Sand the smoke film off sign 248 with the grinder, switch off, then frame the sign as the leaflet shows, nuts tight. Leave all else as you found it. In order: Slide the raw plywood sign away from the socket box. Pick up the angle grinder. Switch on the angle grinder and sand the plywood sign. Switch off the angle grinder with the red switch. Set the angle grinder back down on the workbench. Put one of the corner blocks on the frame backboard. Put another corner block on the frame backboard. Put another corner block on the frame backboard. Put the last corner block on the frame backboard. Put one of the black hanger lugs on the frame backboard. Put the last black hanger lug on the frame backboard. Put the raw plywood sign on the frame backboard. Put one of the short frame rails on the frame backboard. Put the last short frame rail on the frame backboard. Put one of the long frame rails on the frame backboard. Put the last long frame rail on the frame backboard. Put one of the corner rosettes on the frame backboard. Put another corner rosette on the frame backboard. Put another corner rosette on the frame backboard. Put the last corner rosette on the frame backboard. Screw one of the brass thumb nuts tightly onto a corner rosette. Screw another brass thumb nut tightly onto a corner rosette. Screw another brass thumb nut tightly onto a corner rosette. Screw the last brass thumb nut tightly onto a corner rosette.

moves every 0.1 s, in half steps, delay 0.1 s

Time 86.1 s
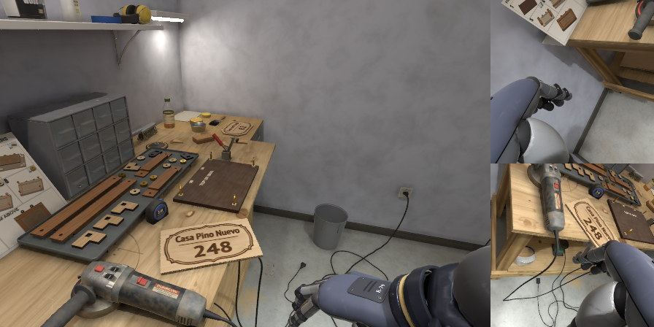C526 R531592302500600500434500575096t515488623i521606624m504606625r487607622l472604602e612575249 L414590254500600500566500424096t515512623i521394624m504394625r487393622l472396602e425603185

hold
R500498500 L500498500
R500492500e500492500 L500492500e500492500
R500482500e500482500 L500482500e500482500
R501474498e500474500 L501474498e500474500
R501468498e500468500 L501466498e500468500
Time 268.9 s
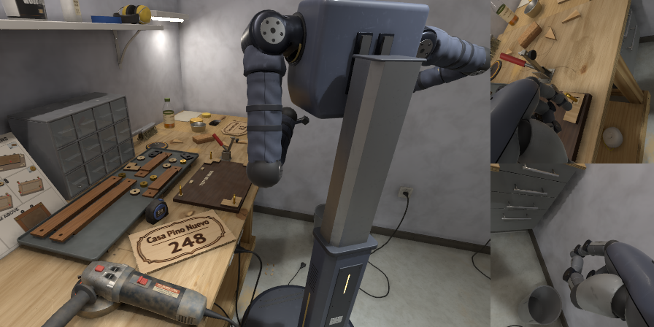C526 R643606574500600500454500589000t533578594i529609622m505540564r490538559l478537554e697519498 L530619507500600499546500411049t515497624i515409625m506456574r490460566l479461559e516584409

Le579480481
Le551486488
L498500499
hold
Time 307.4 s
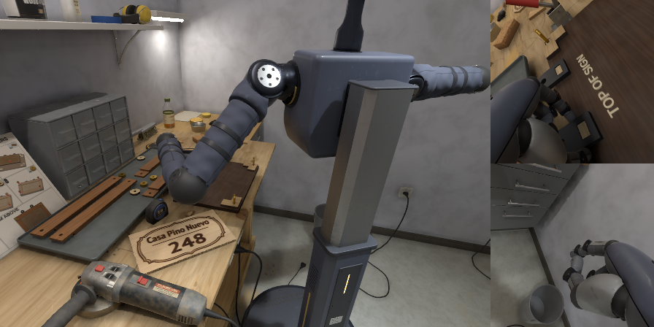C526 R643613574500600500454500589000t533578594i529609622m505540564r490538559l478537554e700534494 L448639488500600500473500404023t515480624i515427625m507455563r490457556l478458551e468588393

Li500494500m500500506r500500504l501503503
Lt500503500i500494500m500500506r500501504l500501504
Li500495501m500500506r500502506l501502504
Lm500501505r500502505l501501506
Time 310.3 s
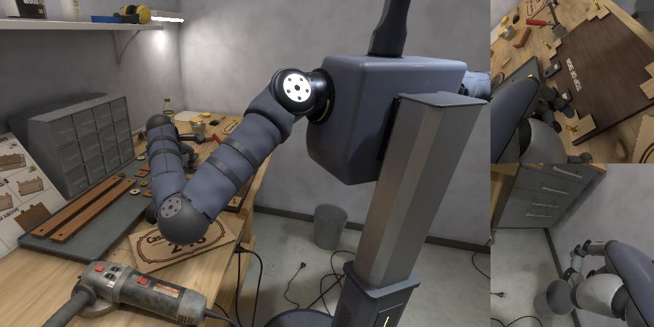C526 R644613542500600500448500585000t533578594i529609622m505540564r490538559l478537554e707534467 L457610441501600500481500402030t515484624i515422625m507457574r490460566l479461559e477580347

B453499513
B463499510
B474500506
B487500502
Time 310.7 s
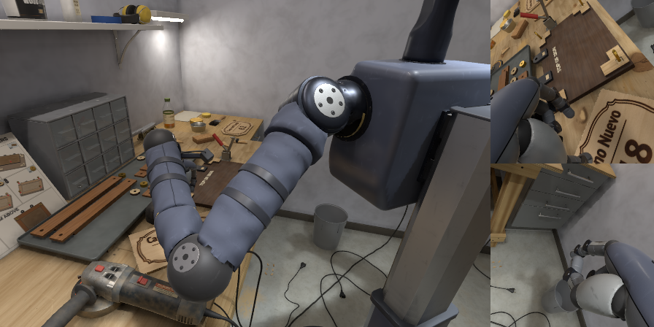C526 R646613524500600501444499583000t533578594i529609622m505540564r490538559l478537554e711534453 L463610415500600500485500401030t515484624i515422625m507457574r490460566l479461559e487580322

B497500505
B500500514
B500500527
B500500541
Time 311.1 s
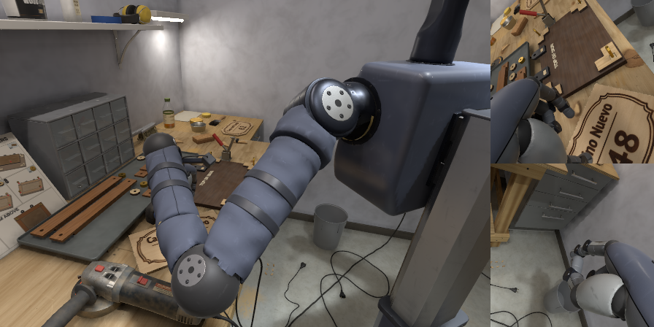C526 R644613523500600500442500582000t533578594i529609622m505540564r490538559l478537554e711534452 L463610410500600500487500401030t515484624i515422625m507457574r490460566l479461559e489580317

R498496495 L498500493 B501500552
R496498499 B500500561
B500500568
L500500500 B500500572
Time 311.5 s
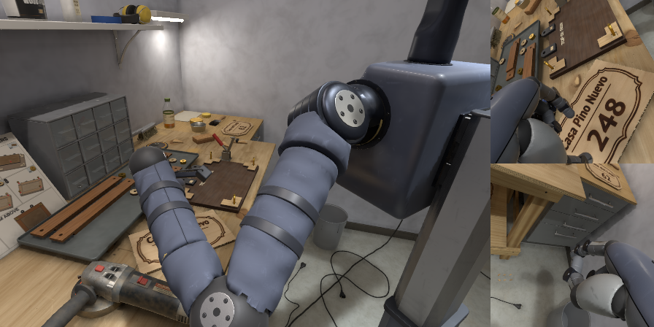C526 R621613529500600500430500572000t533578594i529609622m505540564r490538559l478537554e698534469 L460610389500600500502500400030t515484624i515422625m507457574r490460566l479461559e500580302

B500500573
B500500571
B500500567
B500500560
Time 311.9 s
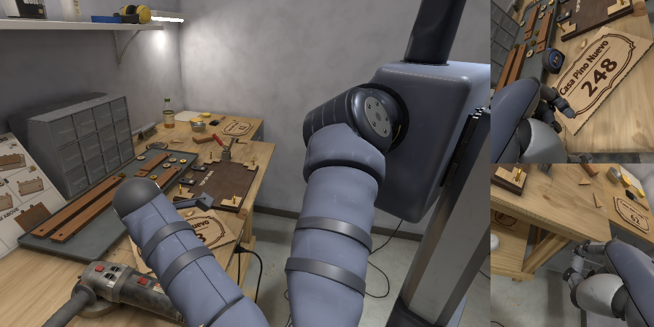C526 R586613532500600500416500554000t533578594i529609622m505540564r490538559l478537554e675534491 L460610360501600500525500403030t515484624i515422625m507457574r490460566l479461559e519580283

B500500551
B500500540
L499498502 B500500527
B500500514
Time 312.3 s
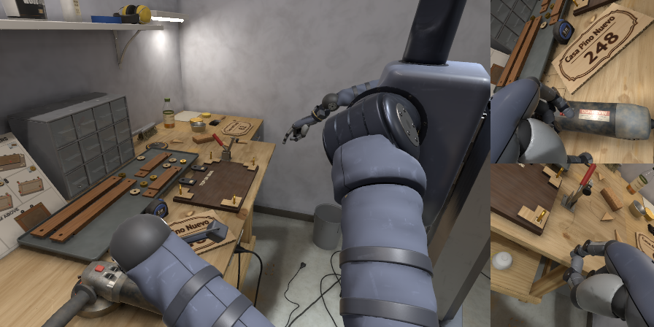C526 R561613529500600500408500540000t533578594i529609622m505540564r490538559l478537554e655534502 L465610338501600500540500408030t515484624i515422625m507457574r490460566l479461559e535580272

R504500501 L501500504
hold
hold
hold
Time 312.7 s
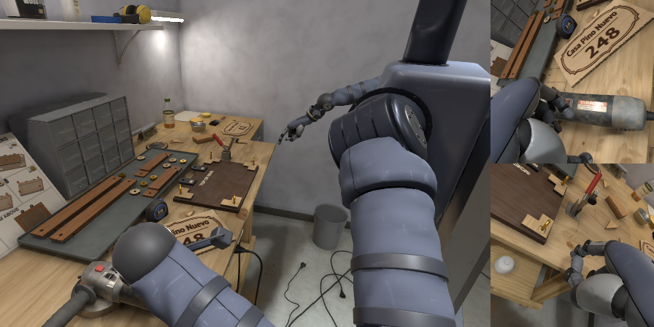C526 R558613528500600500407500538000t533578594i529609622m505540564r490538559l478537554e652534504 L466610336501600500542500409030t515484624i515422625m507457574r490460566l479461559e537580271

hold
Rt500500501
Rt499492510i497500500
Rt496469526i493499501m500501503r500500501
Rt491441531i490497502m501501506r500501503l501500501
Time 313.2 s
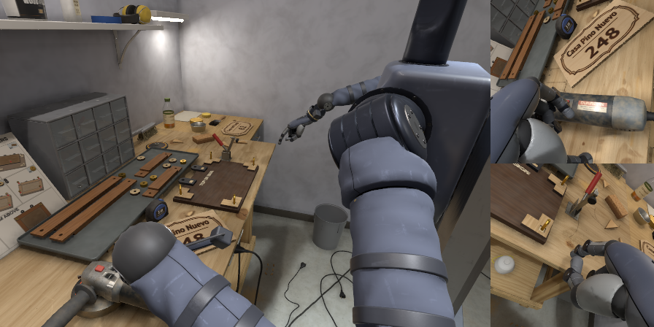C526 R558613528500600500408500538000t533576597i528609622m505540564r490538559l478537554e653534504 L466610336501600500542500409030t515484624i515422625m507457574r490460566l479461559e537580271

Rt487428520i490496502m501502508r500502506l501501503
Rt486440505m500502507
Rt490463496l500501504
Rm500501502l500501503
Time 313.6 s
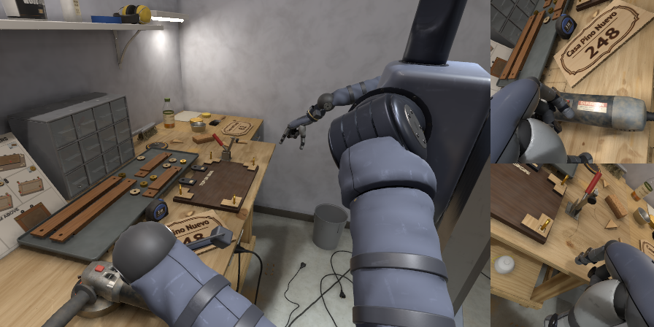C526 R558613528500600500408500538054t521505627i516606624m506542572r490539564l479538557e653534504 L466610336501600500542500409030t515484624i515422625m507457574r490460566l479461559e537580271

Rr500501501l500500501
R498500495t499507501i499496502l501501501 L497500503t500495500i500505500
R486500478500504500500t500516501i500489501 L485498518501498498500
R474500459497508501500t500516501i500489501r500500501 L470496538501498496500
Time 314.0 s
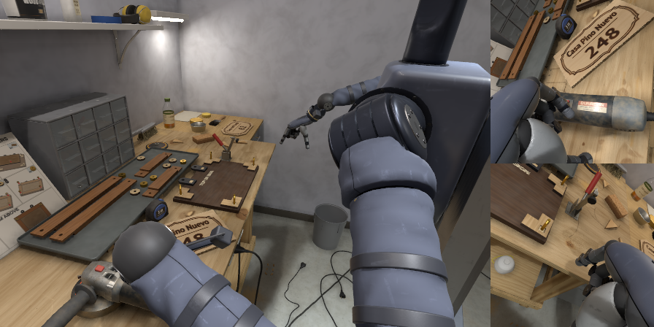C526 R558613528500600500408500538068t515490623i515604624m506543574r490540565l478539559e653534504 L465610336501600500542500409029t515484624i515423625m507457574r490460566l479461559e537580271

R459500437497512501500t500512500i500487500 L449494561501496496500t500496500i500504500
R446502419497514501500t500512500i500487500 L437494576504494495500
R441502414497516501500t500514500i500487500 L435494581505494493500t500497500i500504500
R445498415497516503500t500513500i500487500 L435496581504494495500i500502500m500500499
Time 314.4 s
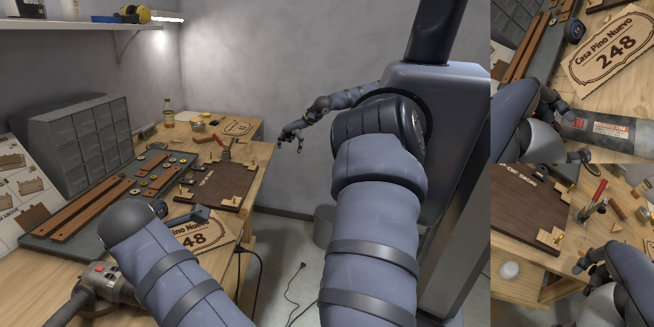C526 R549613514499600498411500546042t515508624i515587625m506543574r490540566l479539560e649542506 L456609349504600502545499411020t515478624i515429625m507457574r490460566l479461559e520576273

R447498416497516503500t500510500i500488500 L436498579504494495500t501493499i501506499m500500497r500500498l500499498e414496551
R449500416496514501500t500499500i500497500 L437500577506494496500t500499500i500501500m499500500r500501500l500500501e427522568
R447502416496514501500t501510498i501488498m500500498r500500498l500500498 L436506579506494496500r500500501l500500501e437538582
R444504412497516501500t500503500i500496500m500501500r500500499l500500499 L435510581506496496500t500498500i500501500m500500501r500500501l500500501
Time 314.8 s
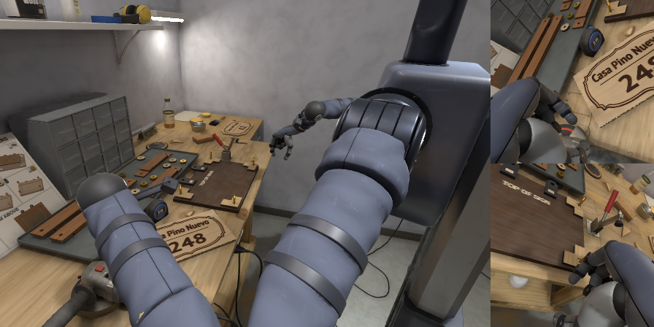C526 R536613493497600496418500557023t515520625i515574625m506543574r490540566l479539560e632567506 L440609368510599505549499413014t516474624i516432625m506457573r490460565l479461559e496576289

R444504412497516501500m500500501r500500501 L440518581506496496500t500501500i500499500m500499501
R446506413497514503500t500506499i500495499m500500501r500500501 L448528571503496497500
R448510414497514503500t501519495i502481495m500500497r500500497l500500498e399568460 L466554548503496499500i499499501
R448512414497516501500t499499500i499501500m500500501r499500500l500500501e398560453 L485574524
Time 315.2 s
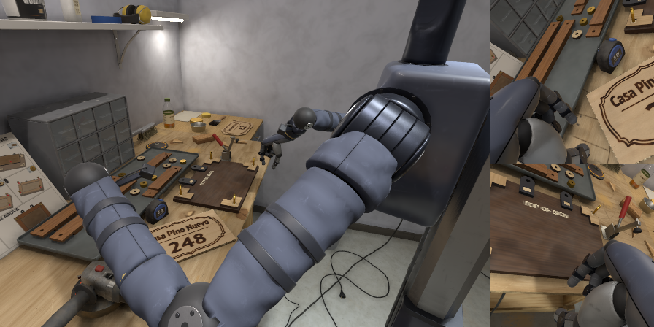C526 R524614476494600494425500566015t515525624i516568625m506543574r490540566l479539559e616582501 L428613383513599507551499414016t515475624i516431625m506456574r490460566l479461559e489582304

R446512411499516502500i499507502m500500501r500500501e399556443 L497574508
R446512411499516504500e406550435 L500558500
R446514413497516503500t500495501e412540431 L500532500
R446516413497514503500e415532428
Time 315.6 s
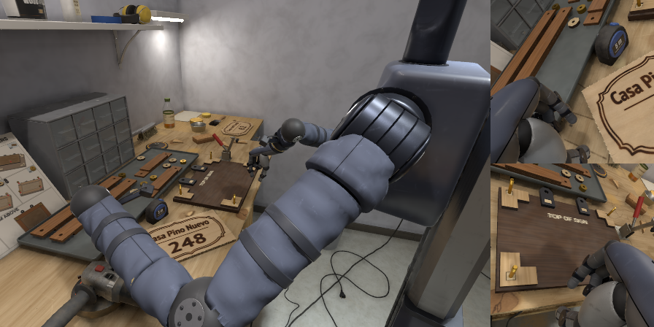C526 R512617457491599493433499575015t514526624i515568625m506543574r490540566l478539560e594594489 L426627386513599508552500415017t515476624i515431626m506456574r490460566l479461559e490587309

R448516414497514503500e421526423
R449514416497516503500e428520422
R450518419499514504500e437514421
R454524427499512502500e451510428
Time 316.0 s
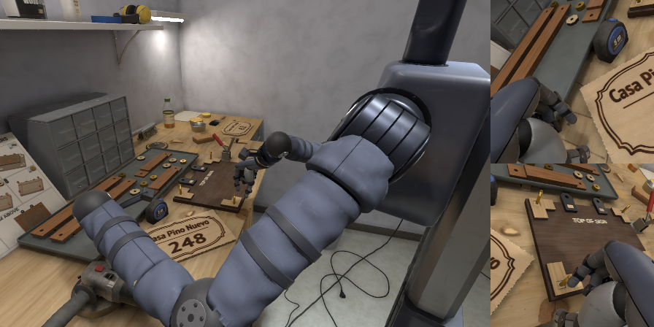C526 R500620437489599492443500582017t515524624i515569625m506543574r490540566l479539560e576600472 L426629386513599508552500415017t515476624i515431626m506456574r490460566l479461559e491587309

R474536455499508502500e478508454 L502500501
R493542485
R502528501
hold
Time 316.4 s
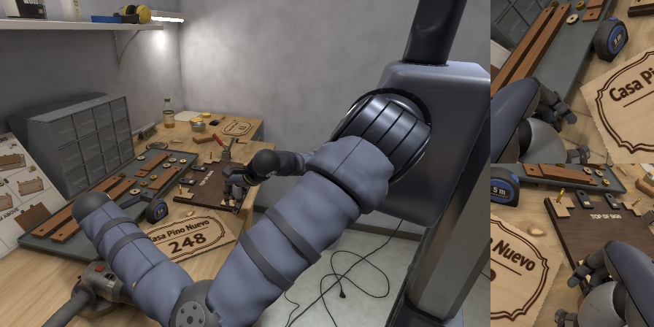C526 R493628427487599493448499585017t515524624i515569625m506543574r490540566l479539560e570602462 L426629386513599508552500415017t515476624i515431626m506456574r490460566l479461559e491587309

hold
hold
hold
hold
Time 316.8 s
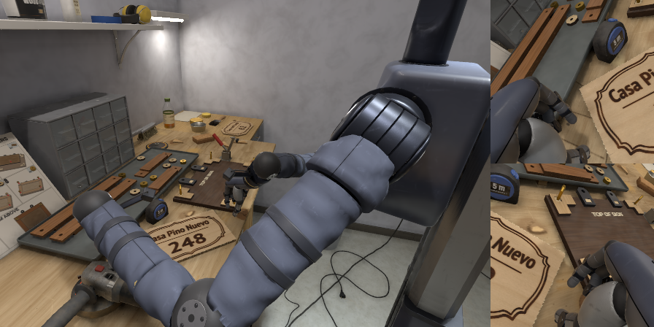C526 R494629427487599492448499585017t515524624i515569625m506543574r490540566l479539560e571603462 L426629386513599508552500415017t515476624i515431626m506456574r490460566l479461559e491587309

R500514500 L501512503
R500528500498502499500 L501528503500502500500
R500544500 L501546503
R501554498 L499554502500502500500
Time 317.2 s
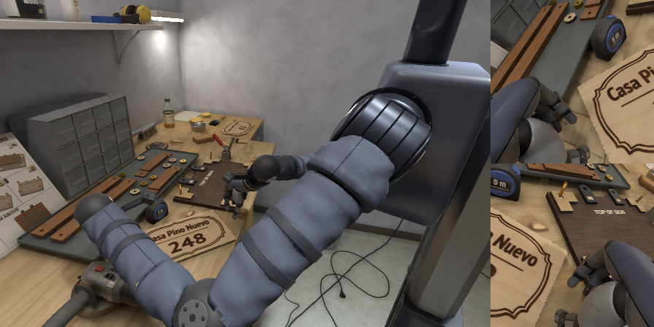C526 R494632427487599492448500586017t515524624i515569625m506543574r490540566l479539560e572603461 L427632386513599508551500414017t515476624i515431626m506456574r490460566l479461559e491588310

R501548498 L501546503
R498532499e504502499 L503532503
R499522497 L506524502
R499518497 L504518501
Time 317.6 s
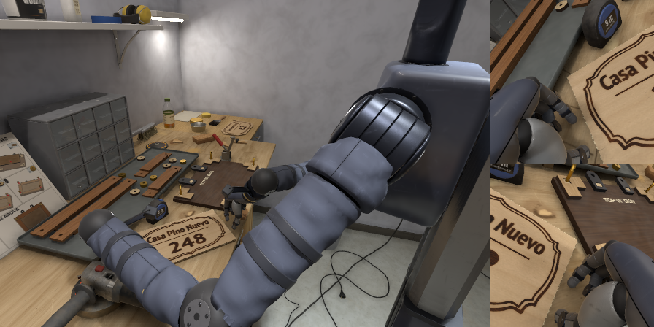C526 R493642427487599492449500586017t515524624i515569625m506543574r490540566l479539560e575605460 L427642387513599508551500414017t515476624i515431626m506456574r490460566l479461559e493591313

R499510497 L502508501
hold
hold
hold
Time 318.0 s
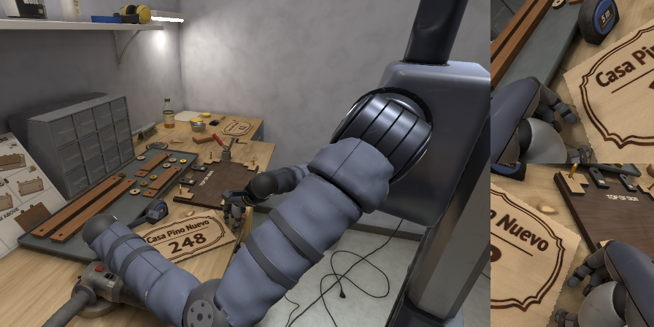C526 R493644426487599492449500586016t514525624i515569625m506543574r490540566l479539560e575605460 L427644387513599508551500414017t515476624i515431626m506456574r490460566l479461559e493592313

R492504497t501500500 L507504505
R487504493 L513504507i501500499
R486504491t502500500 L514504507
R484502490i499501500 L514504509
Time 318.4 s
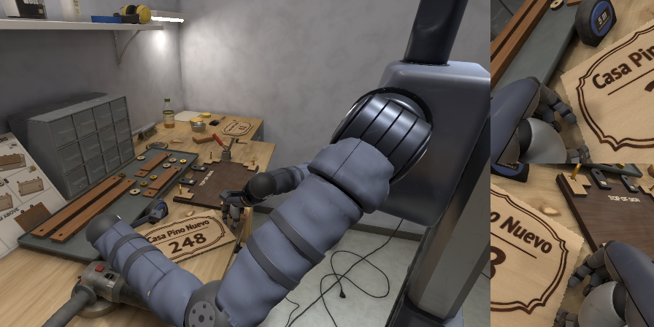C526 R492644425487599492449500586016t513525624i515569625m506543574r490540566l479539560e574605459 L429644388513599508551500414016t514475624i515431625m506456575r490460566l479461559e494592313

R481502489t504499500i500501500 L519502513
R479502486 L523502514t502496500i501505500m500500499r500500499l500500499
R481502487496498505500t506500501 L520502515505502493500t503492499i502509499m500500497r500500497l500500497
R481500487495498509500t507500501 L519504517506504489500t504491498i502512498l501500497
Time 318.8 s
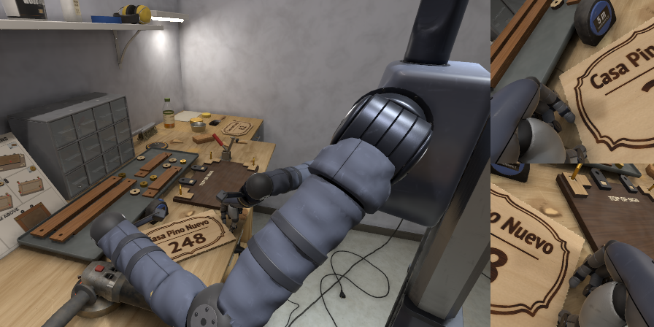C526 R491644425488599493450500587016t511525624i514569625m506543574r490540566l479539560e572605457 L429643388511599507552500415015t512473624i514429625m506456574r490460565l478461559e495592312

R483498488494496511500t508499501 L519502519506506489500t504493499m500500497r500500497
R483498488493496513500t509499501 L519500517506506489500t503498500i501508499m500500497r500500497l501499498
R485494488493496514500t510499501i501500500 L519498517507506487500t502502501i501505499m500500497l500500498
R485488488493496514500t511499501 L520494515510506484500t502504501i501503499m500500497r500499497l500500498
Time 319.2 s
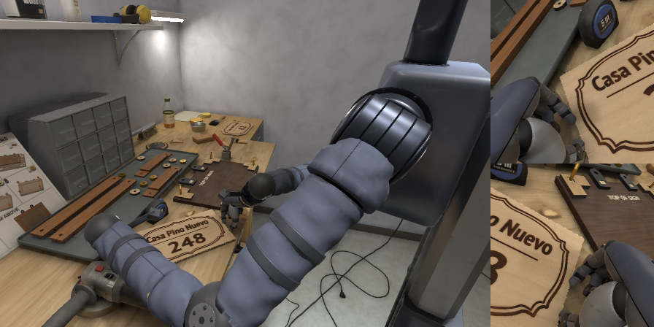C526 R491644425484598490451501587016t511525624i514570625m506543574r490540566l479539560e574606458 L429643388516598510553500415009t513468623i514431625m506456570r490460562l479460556e494592312

R482484490492496516500t512498501 L520492515510506484500t502505501i501503499r500499499l500500499
R485478488490496518500t512498501i502500501 L520490515510506484500i501503499m500501500r500499500l500500501
R488470487488496521500t512497501e512500515 L523486514511506481500t502504501i501504500m500501502r500500502
R488466487487496525500t513497501e515500518 L523480514512506477500i501504500m500500503r500500503l500500502
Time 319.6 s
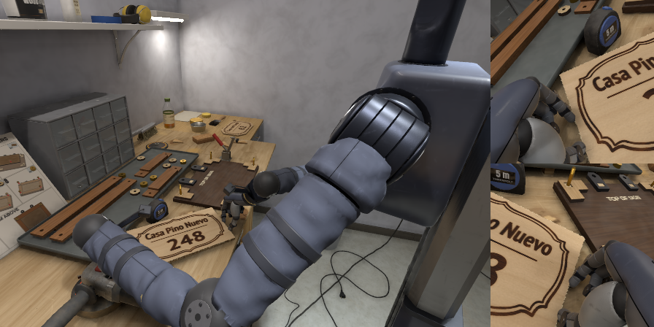C526 R491641425474595485451500587016t512526624i514570626m506543574r490540566l479539560e579607461 L429639388526595517553500415013t512470623i514428625m506457569r490459561l479460555e492591313

R487464489484496526500i502499500 L520478515515508476500t503504501l500500502
R487462489484496526500t513497500 L522476516516508474500m500500502
R486448486488496521500t513497500 L523464514512508479500m500500502r500500501
R484432484490496516500t514497500 L524450517507508486500i501505499r500501501l501500501
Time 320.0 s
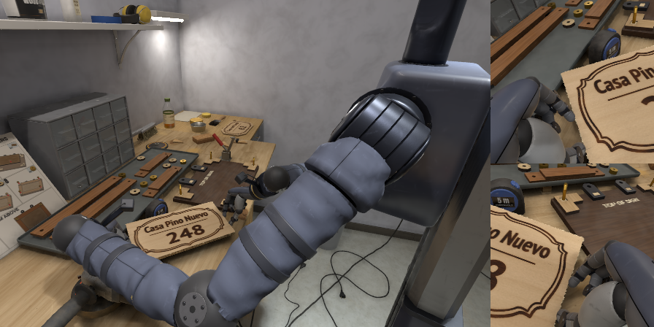C526 R491636426462590478451501587016t513525624i514569625m506543574r490540566l479539560e583607464 L428633388538590524554500416014t512471623i514427626m506457571r490459563l478460557e490590315

R484426486493496513500e481490506 L526444517507508487500
R484430486493496513500t515498500i503500500e479488505 L526444517508508488500t504504501m500500501r500500501
R484444486490496516500e490494503 L526458517509508486500t504500500i502509499
R483460488490496518500i503501501 L526474516510510482500t505496500i503514498m500500498r500499498l500500499
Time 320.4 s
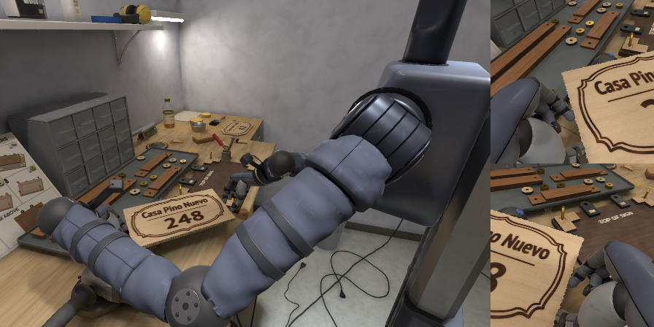C526 R491622426457587475451500587017t513524624i515568625m506543574r490540566l479539560e582606466 L428620388542587527554500416015t511471623i514426625m507457572r490460564l479460558e488586314

R484474486493496514500t515499500 L526488516t505493499i503517497m500500497r500500497l500500498
R482484485t506503500i502499500 L528500518m500500497
Rt503508499i502494499m500500498r500500498l500500498 Lm500500497r499500497l500500498
Rt503510498i502492498m500500497r500500497l501500497 Lt503500500i502511498m500500497l500499498
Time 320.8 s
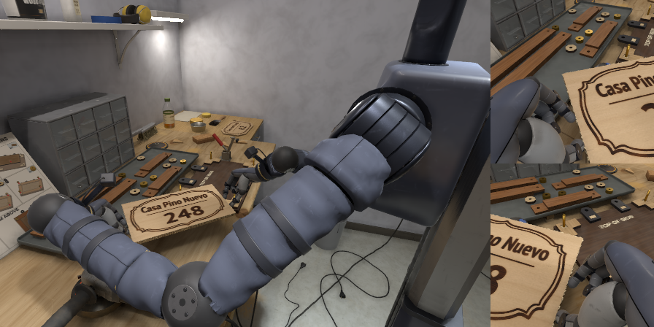C526 R491619426453584473451500587017t513524624i514569625m506543574r490540566l479539560e584606467 L428617388545584530554501416008t513466622i514430625m507457569r491460562l479460556e486585314

R483490488m500500497 L531508519t502504501i501505500m500500497r500500497l500499498
R483490505495490507500t505506499i502492499m500500497r500500497l501501497 L536508530502504494500t501506502i500500501m500499498r500499498l500499498
R486492527495484507500t504502500i501494499m500500497r500500497 L546506544502498494500t501506502m500499500r500499500l501500500
R490492554495476507500t504500501i501495500m500500497r500500497l500500498 L558506558502492494500t501505501i500499500m500500502r500500502
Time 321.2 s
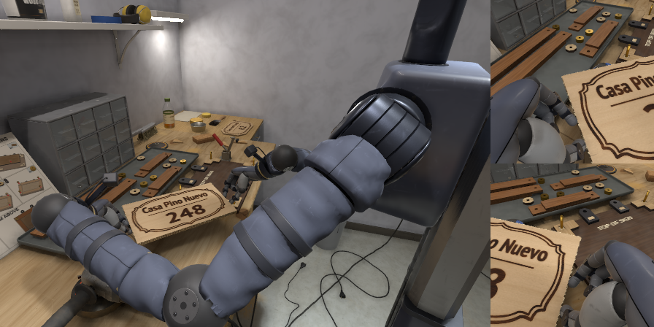C526 R491619429454584472449501586010t511531623i514569625m507544570r490540563l479540556e585605469 L429617389545584531556500417008t514469623i515434625m507456566r490459559l478459553e487586314

R491490573495472507500t504498501i501496500m500500497r500501497l500500498e541460582 L567506570504488495500t502504500m500500504r500500503l501501502
R492490582495470507500t504497501r500501499e544450585 L570504578504486495500t502504500i501500500r500500503l500501503
R490490581496470505500i501497500m500500501l500500501e545446577 L570504578504486495500t502504501m500500503
R490492577496470505500t503496501i501498500m500500502r500500502e540442567 L570504578504486495500t502502501r500500502
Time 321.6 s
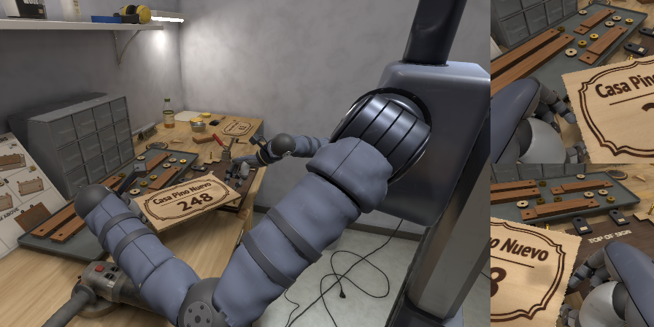C526 R493619452459584464435501576011t512530623i514569625m507543567r490541560l479540554e598594490 L438617402539584538570500428013t513472623i514430625m507456570r490459562l479460557e493592312

R489492574495468507500t503496501m500500503r500500502l500500502 L570504578504484495500t502498500i501506500r500500501
R489490574495468507500t503496501m500500503r500500503l500500502 L571504580504484495500t503496499i502508499m500500498r500500498l500499498
R489490573496470505500t503496501i501497500 L571502582504484495500m500500497
R490492571496470505500m500500502l501499502 L570502584505484498500t502499500i501506499r500500497
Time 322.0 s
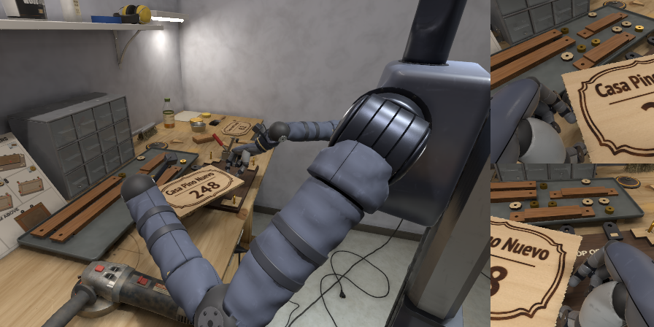C526 R493619471466584458424501565013t512529623i514571625m507543570r490541563l478540557e605584500 L447618413533584543580500440012t513471623i514431625m507457569r490459562l478460556e497595314

R489492568499470504500r500500501 L570500584505484498500t502502501i501503500l501500499
R488490566499470502500m499500502 L570498584505484498500i501502500
R486492565499470502500r500500501 L569498586505484498500t502503501i501501500m499500501r500500501l501501501
R484494564499470504500 L569498588505484498500m499500502r500500502l500501502
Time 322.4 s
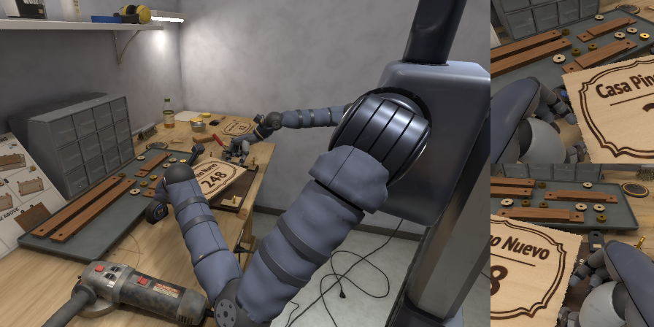C526 R494619492475585454414502551015t511527623i514572626m506543572r490541564l479539558e607572507 L457618427525584549589500454011t513470623i515432625m507457568r490459560l479460555e503603323

R484494562499470504500 L567496587505484498500t502504501m500500503r500500503
R483494560501470503500 L566496589505484498500i501501501m500500503l500500502
R485496554501472503500l500500501 L562494588505484498500r500500502e532518577
R485496537499474502500 L554494576506488500500i501501500m500500502e510504556
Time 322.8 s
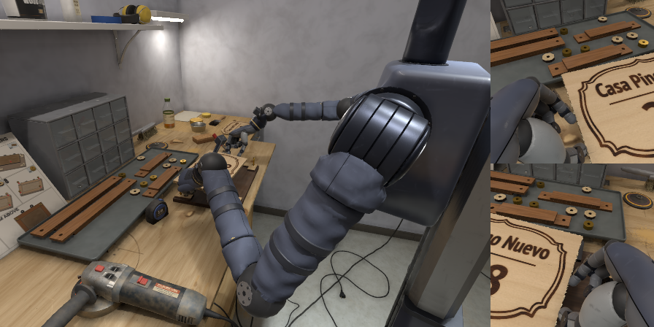C526 R493619512483587453406501535015t512527624i514572626m506543573r491541564l479539558e602568509 L468619442517584552595499470014t513472624i514430625m506457571r490459563l479460557e512610338

R486498516499478502500 L543492560506492500500i501502500l500500501e498496537
R486498491t503498501 L528494540r500500501e496496524
Lm500499501
R490498467
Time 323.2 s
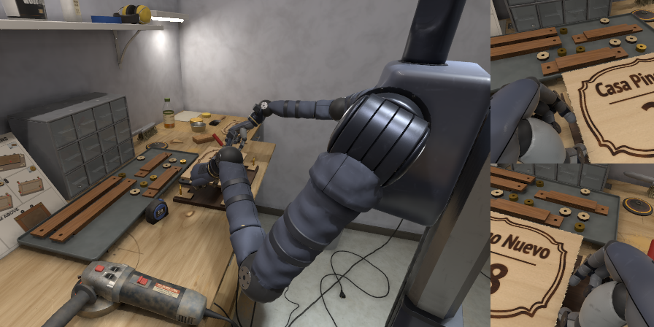C526 R492618521486588454404500528015t512527624i514572626m506543573r490541565l479539559e596568508 L473619449512584553598500478014t512472624i514429625m507457572r490459564l478460558e513610346

R492500468496492501500
R492504470 L514496520
R490516469503490499500 L514510522e492496499
R490528467510490497500 L515526522e484494490
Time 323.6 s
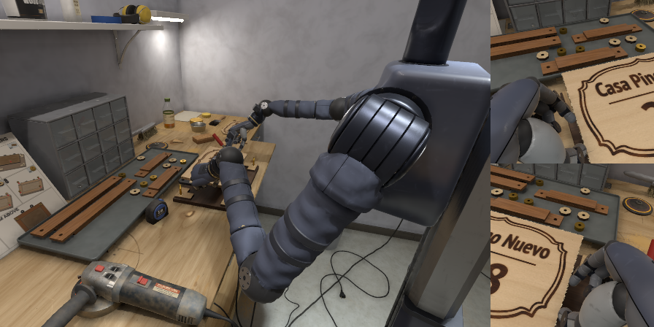C526 R492619521487588455404500528015t512527624i514572626m506543573r490541565l479539559e596568508 L474619450512584553598500478015t512473624i514429625m507456572r490459564l478460558e513610346

R491534465511492498500 L516530520e494498494
R493536466511492498500 L516530520e506502500
R494536468511492498500 L518532521e512504502
R494536470511492498500 L517530523506504500500e513506505
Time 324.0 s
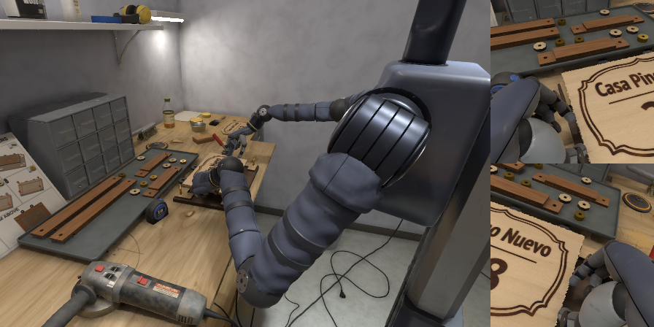C526 R493627521491594466404500527016t512527624i514572626m506543573r490541565l479539559e596569508 L474627450512584553598500478015t512473624i514429625m507456572r490459564l478460558e512610343

R492536470511492498500 L515530522
R492534470510492497500 L516528520
R492520470 L514514520
L512500519
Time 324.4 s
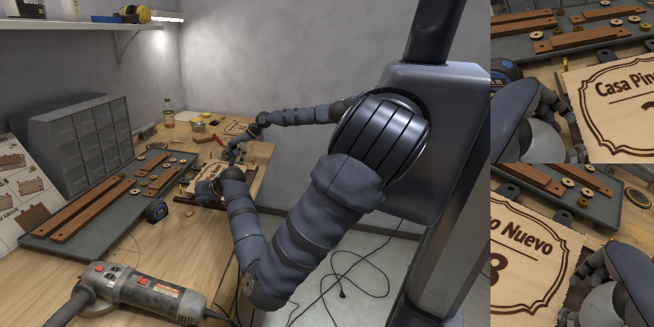C526 R494634521494597476404500527016t512526624i514573626m506543573r490541565l479539559e595570507 L475635451512584553598500479015t512473624i514429625m507456572r490459564l478460558e515611342

R491500471497492501500
hold
R489500471
hold
R487506470 L508492520
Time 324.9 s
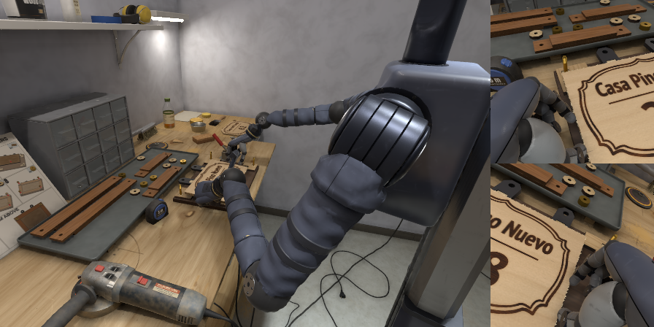C526 R494635521494597477403500526016t512526624i514573626m506543573r490541565l479539559e595570507 L475635451512584554598500479015t512473624i514429626m507456572r490459564l478460558e515611342

R485510471
R485512471502492501500 L512492519505502498500
R485510471507490498500 L516494520
R487508472509488499500 L521494520506500500500e503500510
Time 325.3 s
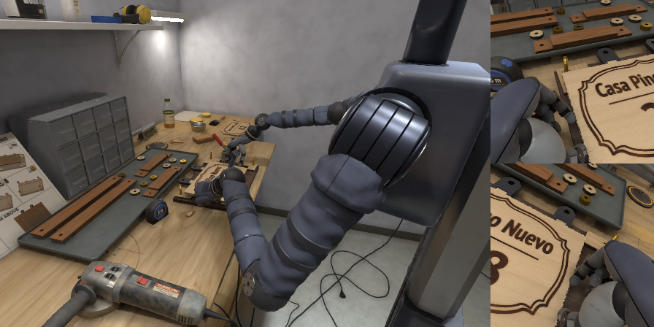C526 R493637522495598479403500526016t512526624i514573626m506543573r490541565l479539559e594571506 L475635451512584554598500480015t512473624i514429625m507456572r490459564l478460558e515611343

R488508473511488500500 L522494521506500500500e498498506
R494504470509490499500 L521494520e492498506
R497504471504492499500 L518494521e490496505
R497504478503494499500 L514494526e490496511
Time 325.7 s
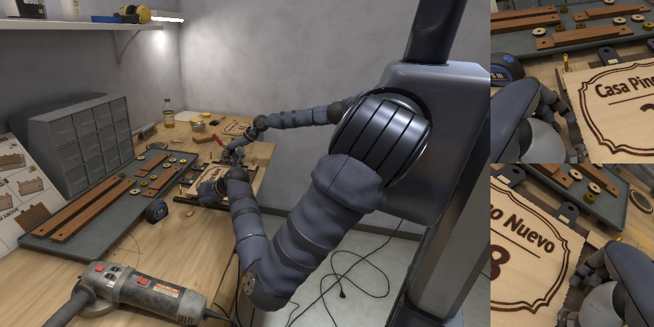C526 R493638522498599488403500522016t512526624i514573626m506543573r490541565l479539559e593571506 L477635451510584554598500482016t512473624i514428626m507456572r490459564l478460558e515611342

R495506483504496499500 L510492533504508499500
R495506485506498500500 L506494536
R496506488507498498500 L506494536504508499500
R495508490507496498500 L509496539503508499500
